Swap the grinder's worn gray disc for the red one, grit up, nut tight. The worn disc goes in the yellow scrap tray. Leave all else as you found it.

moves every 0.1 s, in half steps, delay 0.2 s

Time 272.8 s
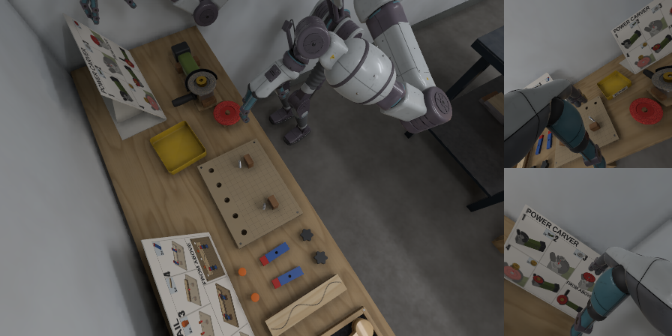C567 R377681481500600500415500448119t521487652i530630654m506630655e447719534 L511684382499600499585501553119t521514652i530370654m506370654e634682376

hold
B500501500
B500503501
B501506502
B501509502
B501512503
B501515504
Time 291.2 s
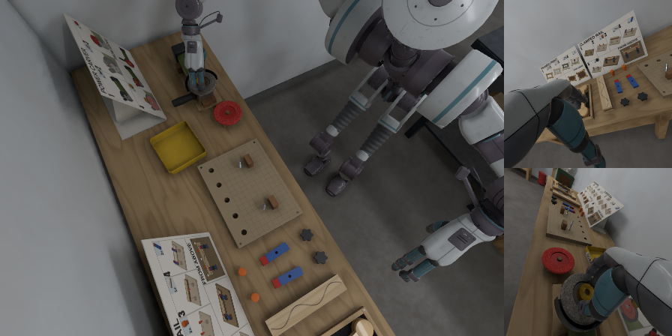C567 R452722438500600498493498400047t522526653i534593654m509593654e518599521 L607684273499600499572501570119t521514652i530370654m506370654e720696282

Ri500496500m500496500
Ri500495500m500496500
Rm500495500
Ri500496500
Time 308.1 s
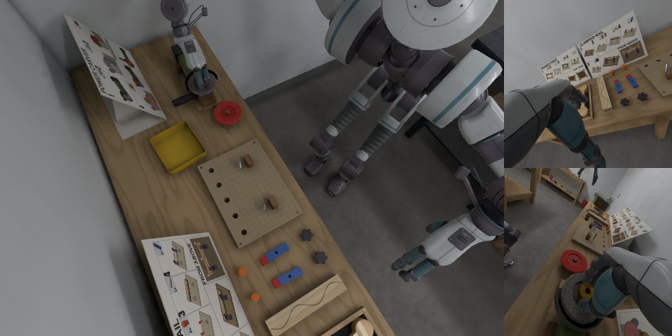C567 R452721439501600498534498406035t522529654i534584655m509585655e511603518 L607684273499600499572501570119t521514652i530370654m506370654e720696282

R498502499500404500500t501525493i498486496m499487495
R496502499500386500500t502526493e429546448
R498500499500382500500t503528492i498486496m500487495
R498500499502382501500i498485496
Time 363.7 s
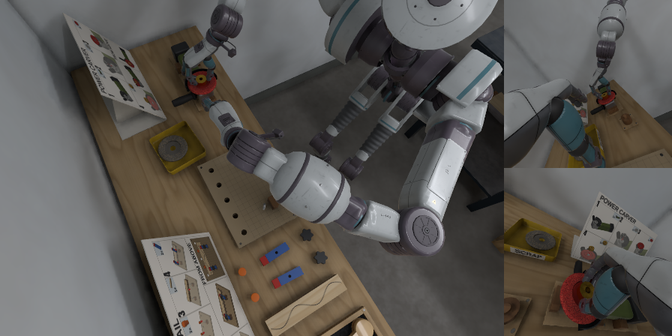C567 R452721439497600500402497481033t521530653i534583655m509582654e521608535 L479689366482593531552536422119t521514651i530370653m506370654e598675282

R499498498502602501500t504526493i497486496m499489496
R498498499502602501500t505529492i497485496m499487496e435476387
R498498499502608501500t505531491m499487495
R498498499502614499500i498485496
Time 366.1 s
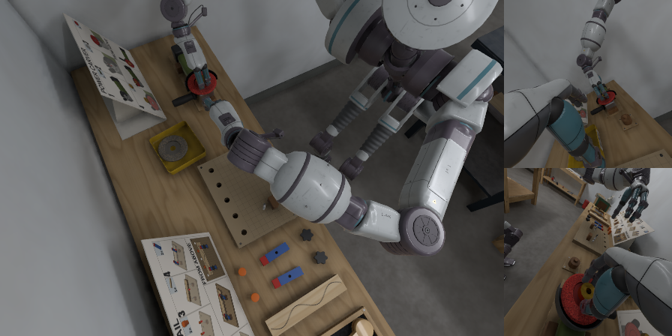C567 R453721439501600498535498407036t518528653i535584655m508585655e510604518 L480689366482593531552536422119t521514651i530370653m506370654e598676282

R496502501500384500500t501493500i500508500m500507499e427542439
R498500501502382501500t502493499i499509499m501510499
R501500498502380501500t502497500
R501500498502380499500t502501500i499502500m501502500
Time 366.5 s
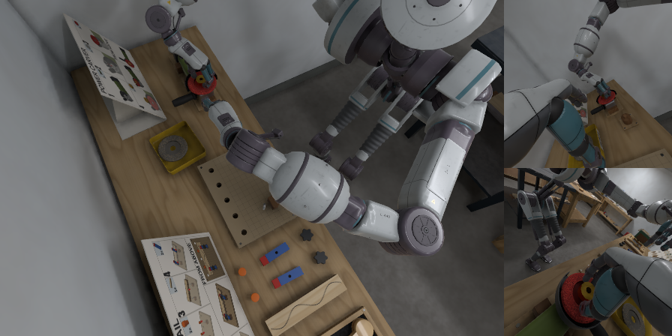C567 R452721439501600498587498450045t519523653i535589655m508589654e500612513 L479689366482593531552536422119t521514651i530370653m506370654e598675282

R501500498502382499500
R501500498502382501500
R501500498502380501500e497474441
R501500498504380501500
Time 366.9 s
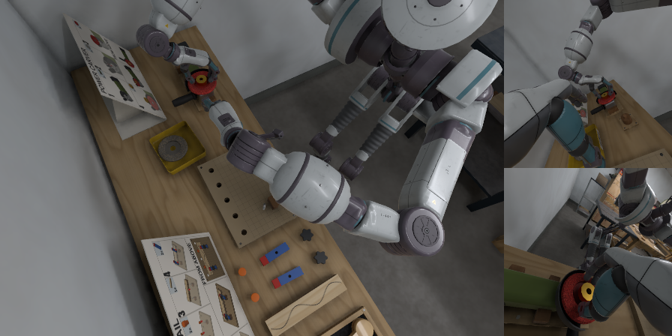C567 R452721439502600499598498521051t521523653i533593655m509593654e491614498 L479689366482593531552536422119t521514651i530370653m506370654e598675282

R502498499503382503500
R502500499501382502500
R501500498499380502500
R500500500499380502500
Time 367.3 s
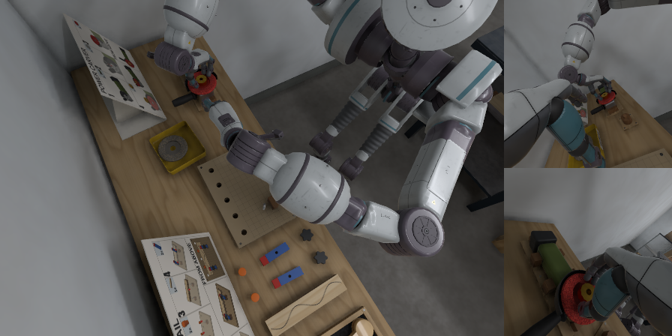C567 R452721439501600502541498591050t521523653i533593655m509593654e492609491 L479689366482593531552536422119t521514651i530370653m506370654e598676282

R502500501499382502500
R502500501499382502500e540498583
R502500499499384502500
R502500499499386502500e563488590
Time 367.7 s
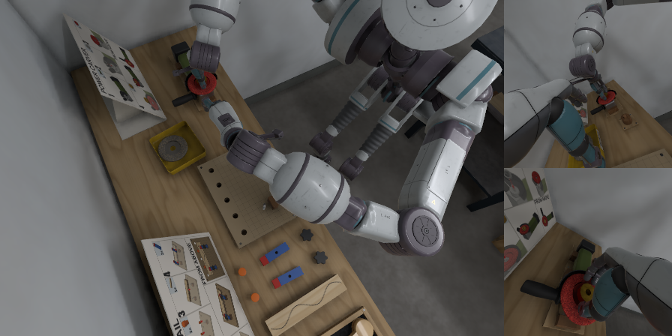C567 R452721439500600502459498591050t521523653i533593655m509593654e497607500 L479689366482593531552536422119t521514651i530370653m506370654e598676282

R502502499498392501500e571486588
R502500501498394501500t500502500i500498500m500499501
R502500501498394501500t500505500i500495500m500496501e576514603
R501502502498396501500i500494500m500495500
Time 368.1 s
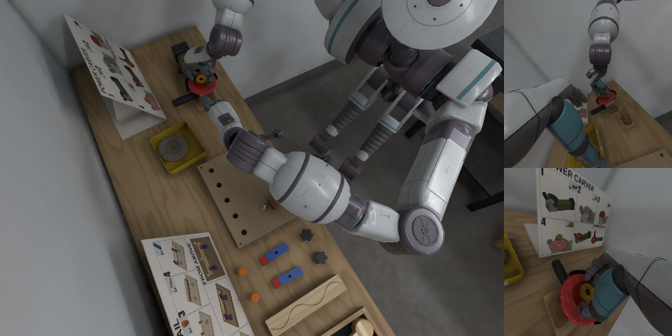C567 R452721439499600502407498536050t521523653i533593655m509593654e508605518 L479689366482593531552536422119t521514651i530370653m506370654e598676282

R501500502498426501500t500504500i500495500m500494500
R502500501496466501500t500499500i500494500m500494500
R501500498i500494500m500495500
Ri500494500m500494500
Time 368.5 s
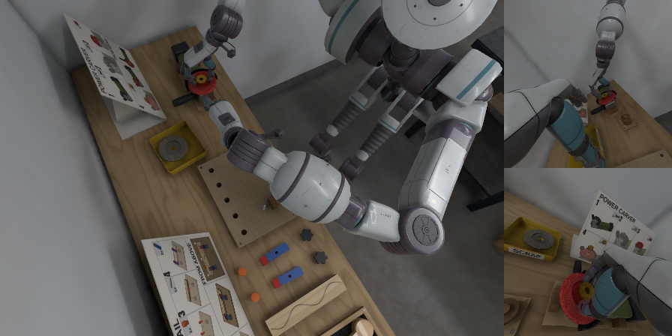C567 R452721439498600501403498477040t522527653i533586655m509587655e521607533 L479689366482593531552536422119t521514651i530370653m506370654e598676282

R500500500500500500500i500500499m500494500
Rt500501500i500498500m500499500
Rt501512498i500494498m499496498
R502500499500522500500t501522495i499488497m499491495
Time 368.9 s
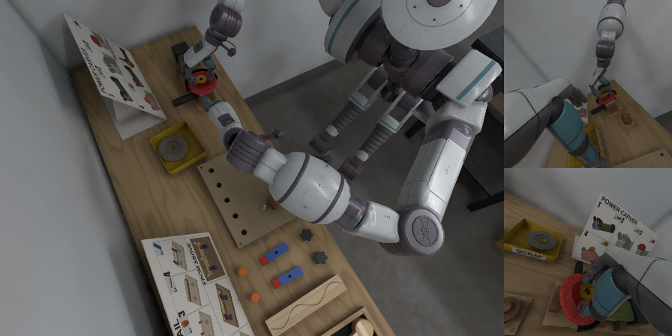C567 R452721439498600500403498476038t522525653i534583655m510582655e522607534 L479689366482593531552536422119t521514651i530370653m506370654e598676282

R502500499500564500500t502530492i498484495m499486494e457508468
R501500498500594500500t503528493e434502437
R501500498500604500500t504528493i497483495m499487495
R499498498502606501500e427484393
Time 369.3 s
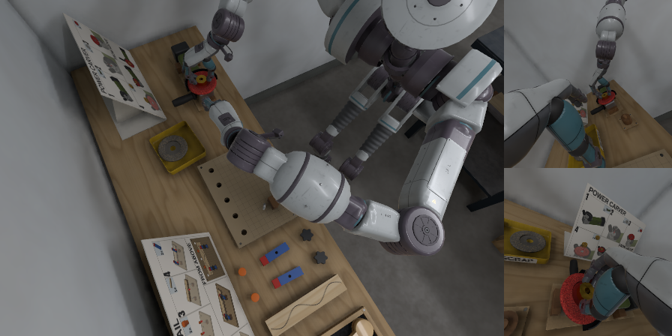C567 R452721439498600499400498504032t520529653i534582655m509581654e518608532 L479689366482593531552536422119t521514651i530370653m506370654e598675282

R498498499502608499500
R499498498502612499500e443476375
R499498498502616499500
R499498498504618499500
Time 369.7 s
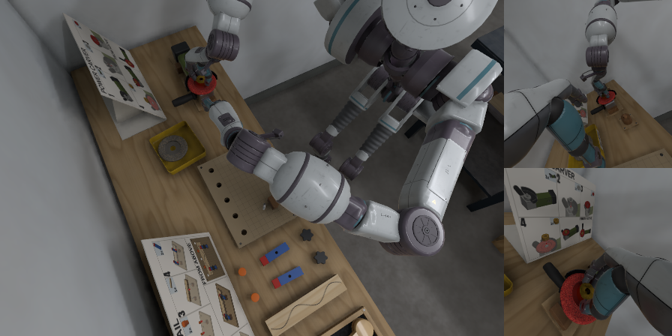C567 R452722439498600500429499571032t520528653i534581654m508580654e505606514 L479689366482593531552536422119t521514651i530370653m506370654e598675282

R498498499502618499500
R498498499502618499500t506529492
R496498499501620498500
R496498501501620498500
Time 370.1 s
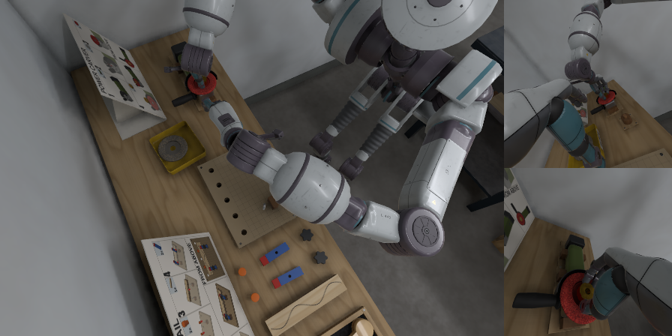C567 R453722439499600501504499600032t519528653i534581654m508580654e496605494 L479689366482593531552536422119t521514651i530370653m506370654e598675282

R496498501501620498500
R497498503501618498500e491520516
R497498503501618498500
R497498503501620498500
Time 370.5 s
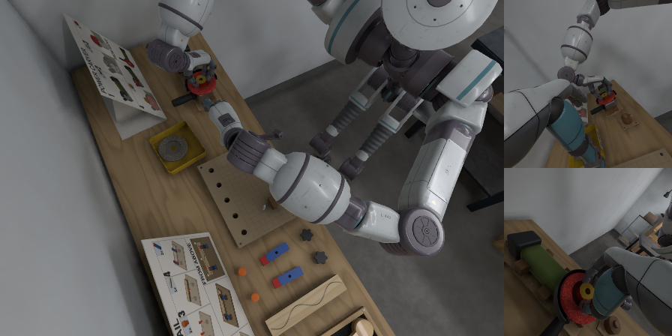C567 R453722438501600501577498564032t519528653i534581654m508580654e492609490 L479689366482593531552536422119t521514651i530370653m506370654e598675282

R496498505498620499500t508529492m500488496
R498500506498620499500
R498500506498620499500e546492583
R498500506498620499500t507523494i498487496m500490496
